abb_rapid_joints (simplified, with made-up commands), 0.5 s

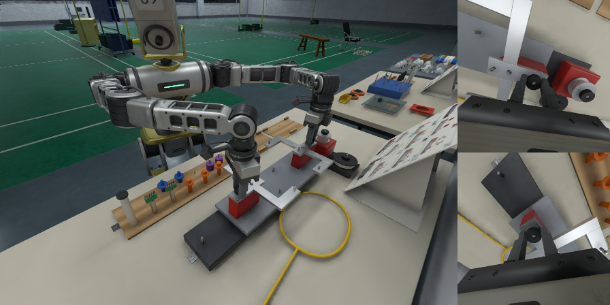R joints 97 -5 -96 46 -80 91 148, 537 38 144, 0 0 -100, -99 12 0, 29. L joints 87 70 -78 93 -90 99 -136, 438 405 145, 0 0 -100, -36 93 0, 28. Torso joints 337. Base. Camera 879 -180 559, -72 38 -58, 47 88 1
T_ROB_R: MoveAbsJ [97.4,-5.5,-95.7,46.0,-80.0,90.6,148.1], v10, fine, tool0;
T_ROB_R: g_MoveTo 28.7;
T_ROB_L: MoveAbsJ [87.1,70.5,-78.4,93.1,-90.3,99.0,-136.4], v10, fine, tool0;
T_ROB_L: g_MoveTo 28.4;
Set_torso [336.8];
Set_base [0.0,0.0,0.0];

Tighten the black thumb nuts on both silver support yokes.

T_ROB_R: MoveAbsJ [97.4,-5.4,-95.7,46.0,-80.0,90.6,148.5], v10, fine, tool0;
T_ROB_R: g_MoveTo 45.7;
T_ROB_L: MoveAbsJ [87.1,70.5,-78.4,93.1,-90.3,99.0,-136.9], v10, fine, tool0;
T_ROB_L: g_MoveTo 50.4;
Set_base [-0.1,0.0,0.0];
